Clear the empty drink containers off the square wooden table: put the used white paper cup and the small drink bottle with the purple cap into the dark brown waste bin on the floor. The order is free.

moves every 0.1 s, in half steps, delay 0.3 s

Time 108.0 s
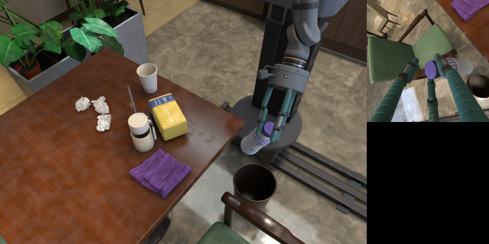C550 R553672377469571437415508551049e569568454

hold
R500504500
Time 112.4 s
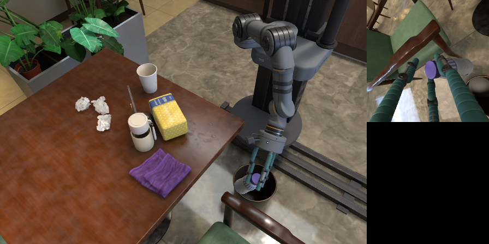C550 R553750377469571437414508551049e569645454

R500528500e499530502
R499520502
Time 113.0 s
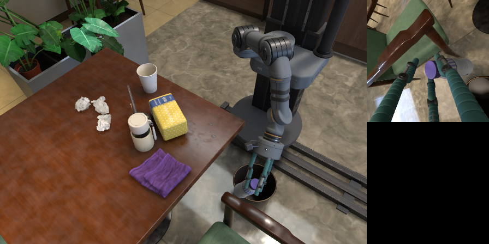C550 R553759377469571437415508551049e569656454

hold
R510526521499508494500
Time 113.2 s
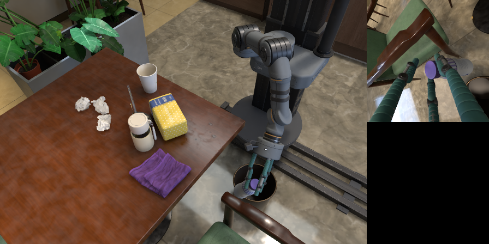C550 R553760377469571437415508551049e569656454

R518550547501516488500
R523564562501522484500
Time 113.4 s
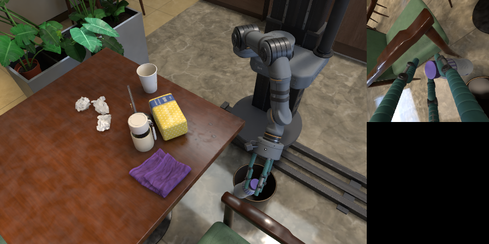C550 R553760378469571437415508551049e569656454

R522572569504526481500
R525576573505526479500
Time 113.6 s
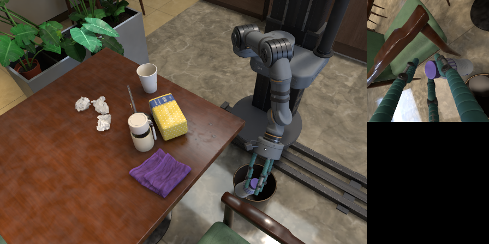C550 R554764381469572438417511555049e570657454

R525574576508526479500
R521572578508528479500
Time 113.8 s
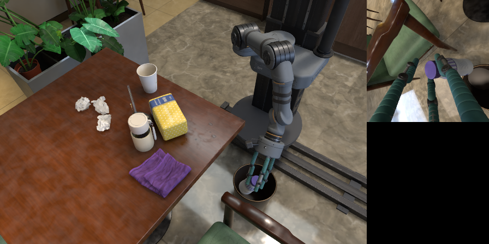C550 R556769386468574441421514560049e572661456

R519570577508528479500
R518564571509524480500
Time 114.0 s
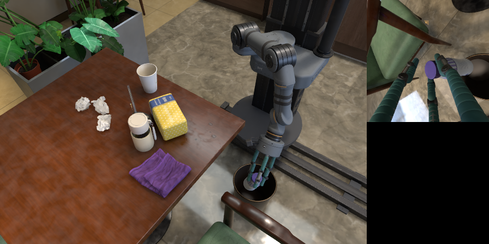C550 R559779396468578446431520570049e575665457

R513550558509520484500
R508530535507512490500
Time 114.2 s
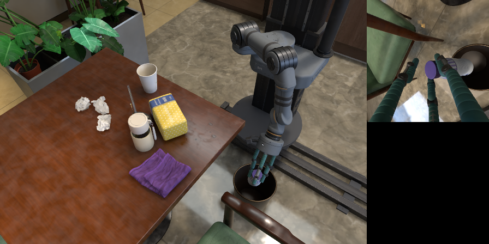C550 R561787405469582452441523577049e577669458

hold
R500500500501500498500
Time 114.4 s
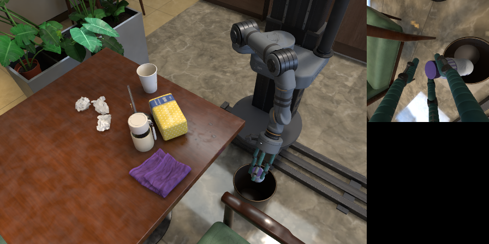C550 R563793412471585457450525583049e579673460

R500500500
hold
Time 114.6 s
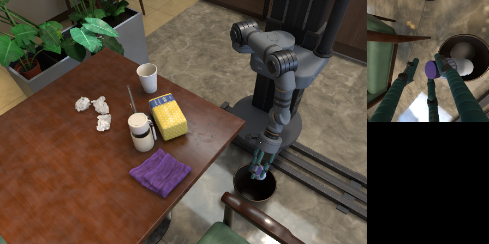C550 R564796415471587459453525585049e579674460

hold
R499536504499504502500
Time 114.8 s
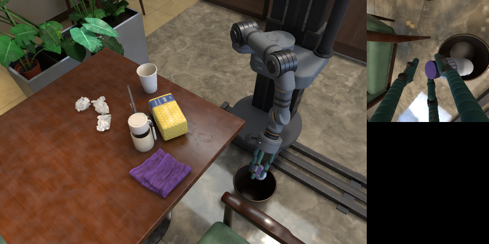C550 R564796415472587459454525585049e579674460

R499572512498508503500
R501594516496510502500
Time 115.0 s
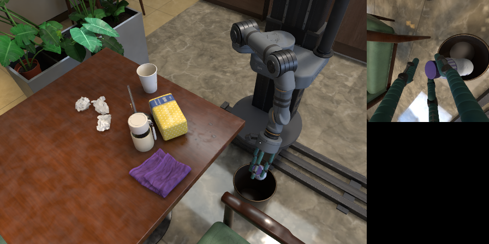C550 R564796415472587459454525585049e579674460

R505602518496512502500
R503608517496512502500
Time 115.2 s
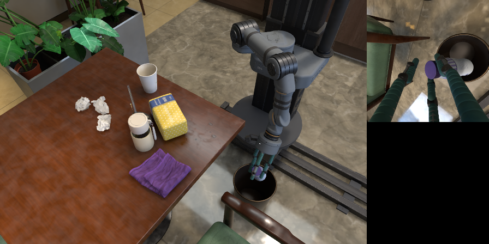C550 R564801416470587460455524586049e580677460

R501606516496512502500
R501602516496510502500
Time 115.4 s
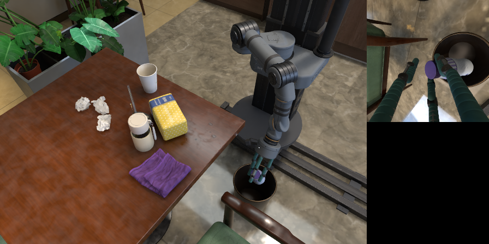C550 R564809417468586460458525587049e582687459

R504596512496508502500
R505588511496506502500
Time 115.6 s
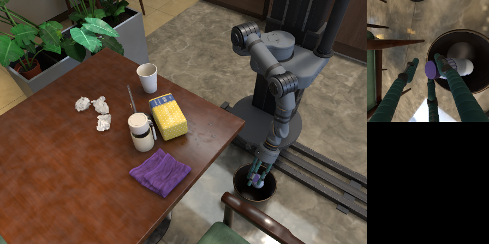C550 R564821419465585460462526589049e585700459

R503582509497506500500
R503580507497506500500
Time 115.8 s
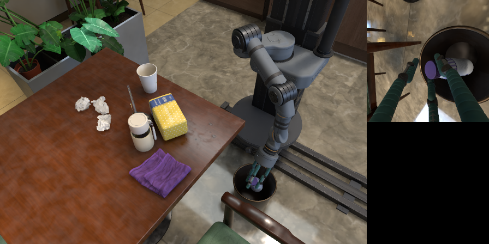C550 R564835421462583461466527590049e587711459

R504578505498506499500
R503568502500504500500
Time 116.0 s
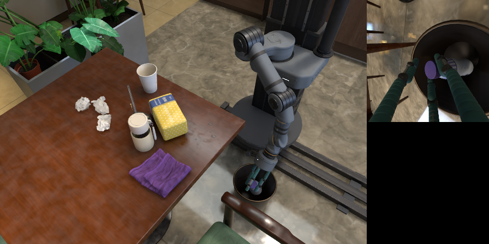C550 R564844422460582460468528591049e588722460

R503554502500502500500
R503530502
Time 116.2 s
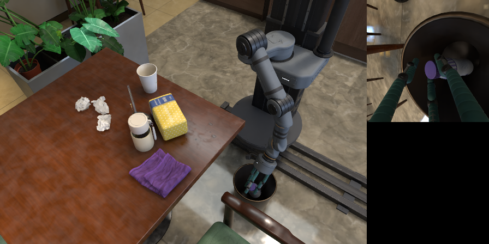C550 R564853423458582461470528591049e589732461

hold
hold
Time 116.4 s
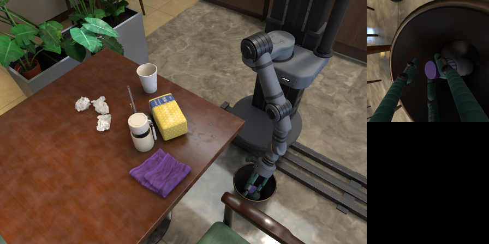C550 R564860423457582461472528592049e589740462

hold
hold
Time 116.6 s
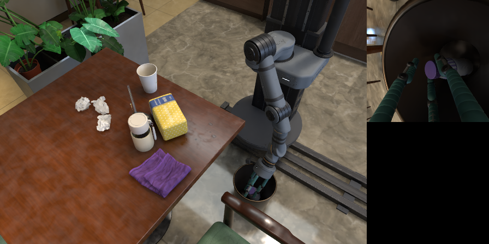C550 R565862423457582461472529592049e589744463

R500498500500500500540
R498494499500500500540
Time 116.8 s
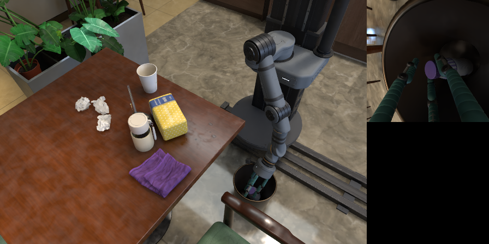C550 R565862423458582461472529592049e589744463

R498470499500500500540
R498444499501500498540
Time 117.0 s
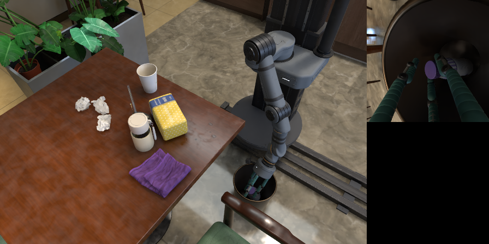C550 R565862423458582461472529592049e589744463

R495428504505500493540
R488426511509502491540
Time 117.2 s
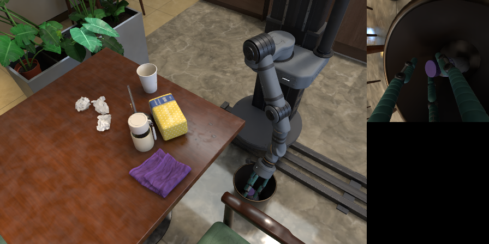C550 R564861423458582461472529592061e589743463

R477426518510504490540
R469430527510504490537
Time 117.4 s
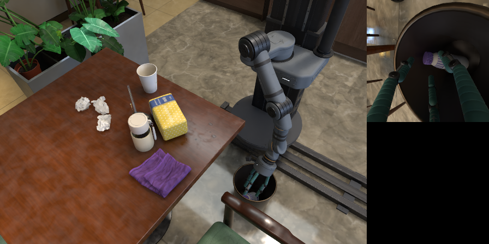C550 R565855423458582461472529592074e589737462

R455432537510506490500
R444434542509510491500
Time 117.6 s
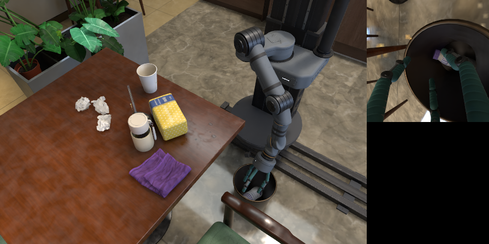C550 R563845425462585465474527593096e587726460

R435436545506512495500
R425436548503514500500
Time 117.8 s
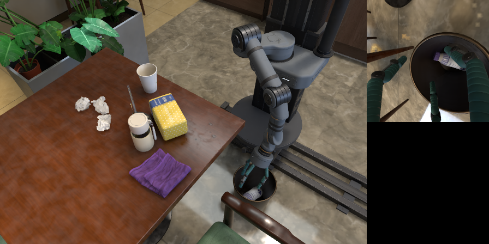C550 R559838428465588468476524594114e582716460

R420438549499516502500
R418440548498516503500
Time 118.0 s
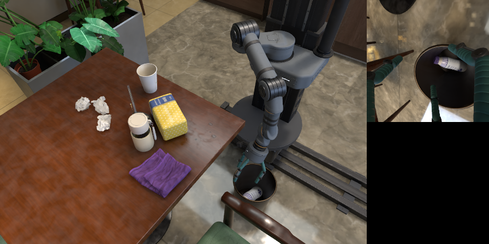C550 R553830432467590472480523595128e576707462

R415440548495518507500
R417440549496518509500
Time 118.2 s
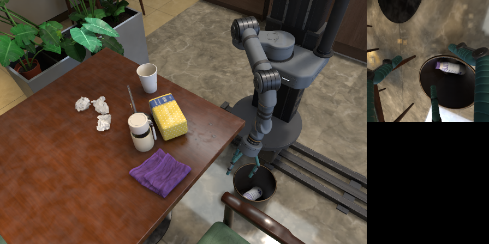C550 R545824437465590474485522596128e570700465

R420438552496520509500
R423438551495520511500
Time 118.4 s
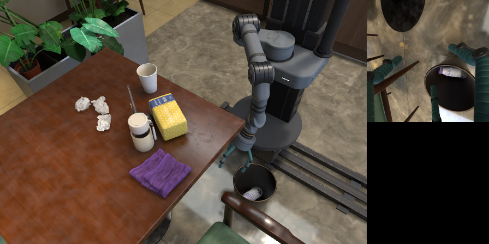C550 R536817442463589475491524597128e564693469

R425436555495520511500
R428434557495520511500
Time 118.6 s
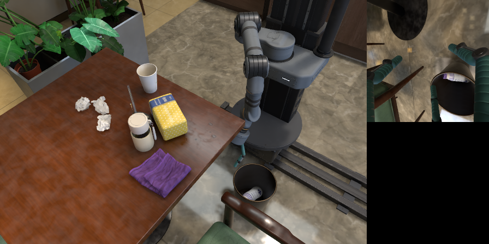C550 R529812446459588475495525597128e559688473

R432430560496522512500e467444526
R436428560498522510500
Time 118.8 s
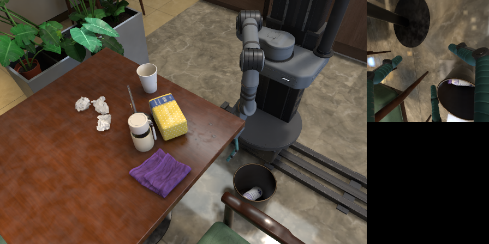C550 R519803453454586477502527596128e555682476

R442428562498520510500
R444426566498522510500
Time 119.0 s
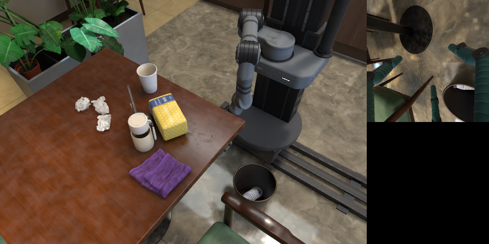C550 R512796460449583479509530595128e551677481

R451426566498522510500
R454424566499522512500e477438518
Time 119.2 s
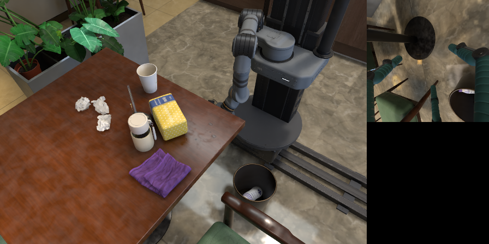C550 R505788466445581482515531594128e548670484

R459420569500522510500
R463422567501522508500e483436525
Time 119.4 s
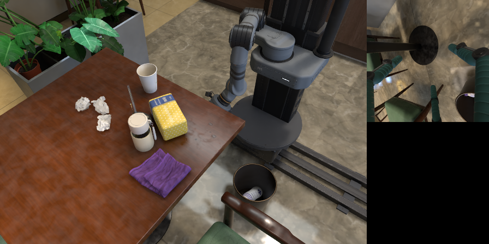C550 R501782471442580484519532593128e545664489

R466418569501522508500
R469418566501520508500
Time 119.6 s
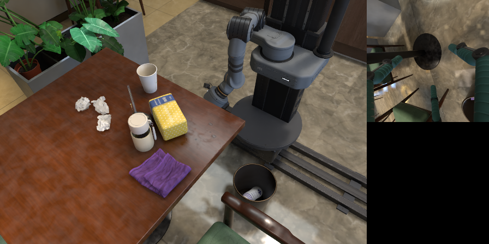C550 R495771480437577489527534590128e543657492

R471416565501520508500e506432561
R471412565501520508500
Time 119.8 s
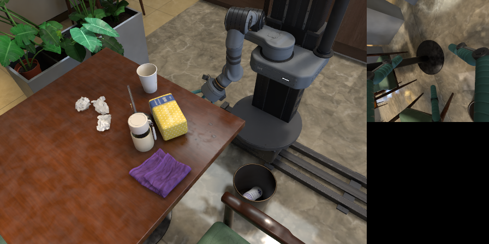C550 R491762488434575494533535588128e541649495

R473410559501516508500
R473410552503514507500e523440575
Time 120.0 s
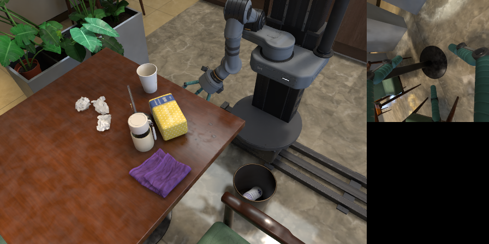C550 R487753495432574499538536585128e541642501

R474406548503512507500e530444579
R473400539501508508500e534450577
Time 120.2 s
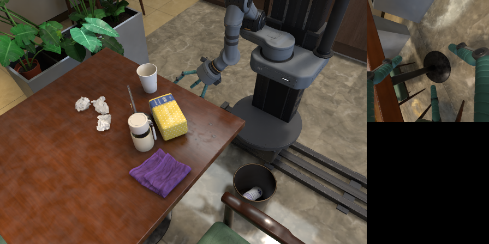C550 R485746500431572503542537583128e542634509

R470400525503502509500e537460572
R469398513503498509500e540464569
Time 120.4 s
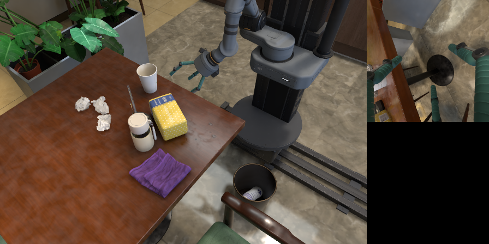C550 R482733507429570508546537581128e544627517

R467396494503492509500
R466398476503486509500
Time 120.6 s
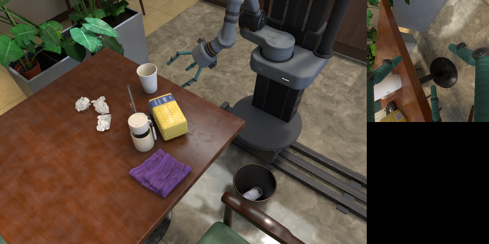C550 R479722511428568509546539580128e548621526

R464406453501478508500
R465414439500472510500
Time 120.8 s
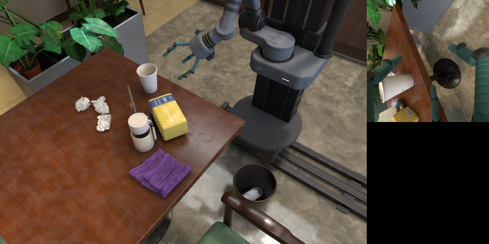C550 R475711512425566508544539581128e553617535

R464424426500468510500
R468434417501466508500
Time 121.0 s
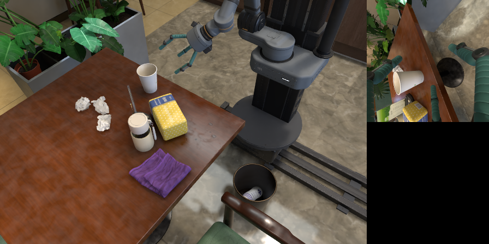C550 R472700509423564504537540584128e556615540

R471446419501466508500
R476458430500470507500
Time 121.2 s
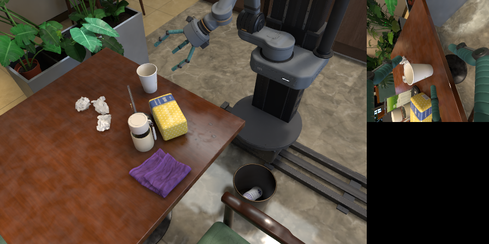C550 R468691501421561495526541588128e558614543

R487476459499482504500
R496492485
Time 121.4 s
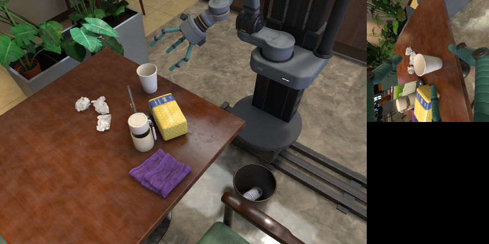C550 R464684492421560485513541590128e558613543

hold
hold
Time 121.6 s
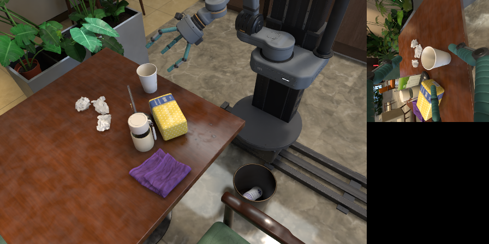C550 R462680485422558477503541591128e557614542

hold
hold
